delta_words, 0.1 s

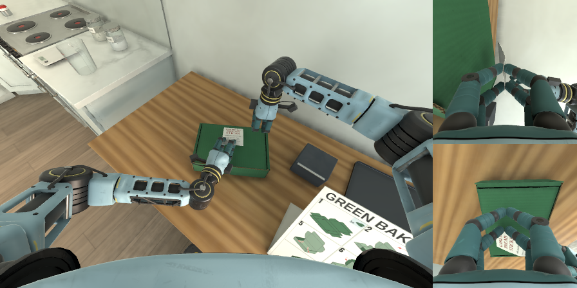R 155 491 402, -4 100 -1, -12 -1 -99, 0, tips 18 -5 130, 19 8 131, -19 7 129, -19 -9 130. L 43 504 345, 39 18 90, 3 -98 19, 0, tips 19 5 129, 19 -8 131, -19 -5 130, -19 7 130. Base. Head 0 56. Camera 641, 0 83 56, 100 0 0

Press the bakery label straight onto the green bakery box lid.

R left 37 down 13 away 11 tipnear 2t500501499i500497499m500500499r500500499 L left 1 down 17 tipnear 6 tipleft 1 open 1t500497499i500506497m500509495r500491495 B500500500
